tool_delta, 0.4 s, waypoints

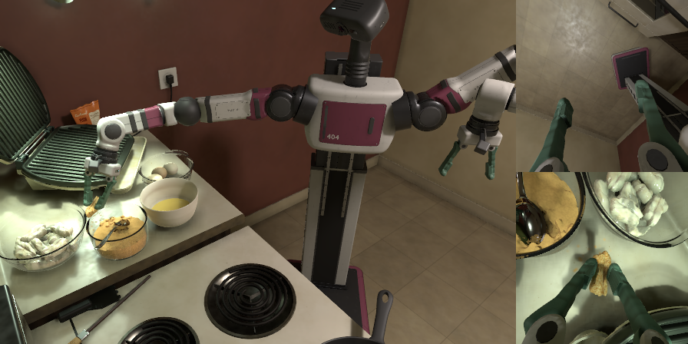R -453 665 867, -26 86 -44, -95 -15 26, 18. L 543 541 845, 0 100 0, -99 0 14, 100. Camera 775, 0 54 84, 100 -1 0

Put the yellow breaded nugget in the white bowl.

R506475428508481495499 L500500500
